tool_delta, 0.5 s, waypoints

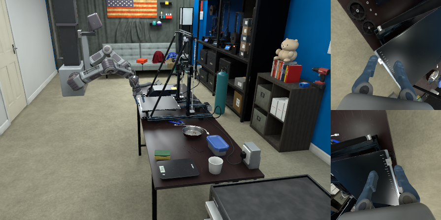R -192 693 1866, 24 97 4, -96 24 -15, 37. L -232 688 2124, 40 91 0, 77 -34 -54, 36. Base. Camera 858, 0 38 93, 100 -1 0

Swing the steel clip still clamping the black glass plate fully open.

R499505531479500499477 L520499533482495559478 B500500500
